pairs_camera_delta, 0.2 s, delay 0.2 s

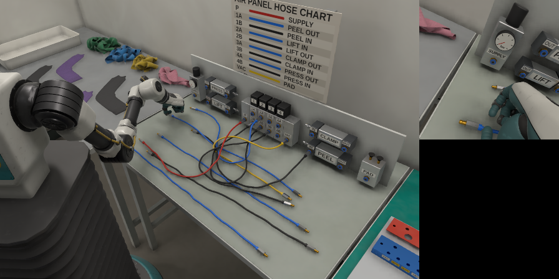R -163 -120 1485, -6 66 75, 81 -40 42, 7, tips 18 31 107, 18 63 108, 6 43 74, -10 40 66, -22 39 60. Base. Camera 854, -7 -77 -63

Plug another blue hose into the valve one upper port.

position x=+1 y=+5 z=+4 rotation rx=+0.2 ry=+0.2 rz=-0.6 grip=-1 thumb thumb_x=+0 thumb_y=-1 thumb_z=+0 index index_x=+0 index_y=-1 index_z=+0 middle middle_x=+0 middle_y=+0 middle_z=+0 ring ring_x=+0 ring_y=+0 ring_z=+0 little little_x=+0 little_y=+0 little_z=+0
